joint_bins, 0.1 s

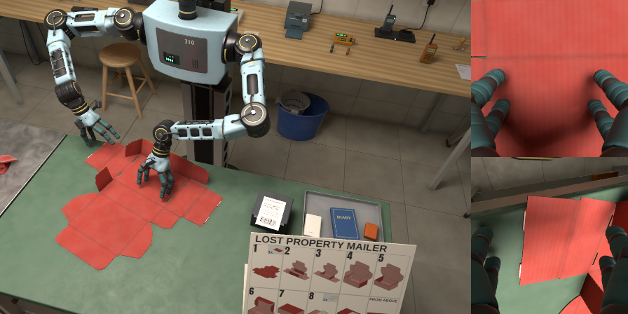R joints 57 81 -81 121 93 -56 -56, 371 -243 871, 4 41 -91, 0 91 41, 112, tips 18 -66 131, 19 65 131, -19 65 131, -19 -65 131. L joints 70 29 -97 103 45 -69 161, 486 38 844, 41 -10 -91, -23 -97 0, 90, tips 19 53 131, 19 -53 131, -19 -53 131, -19 53 131. Torso joints 717. Base. Camera 1155 529 1882, -65 -19 -74, -33 94 5

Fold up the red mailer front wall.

127 128 128 127 129 128 128 232 128 133 128 128 123 128 128 123 128 128 133 128 128 128 128 128 128 128 128 204 128 128 128 128 128 128 128 128 128 128 128 128 128 128 128 128
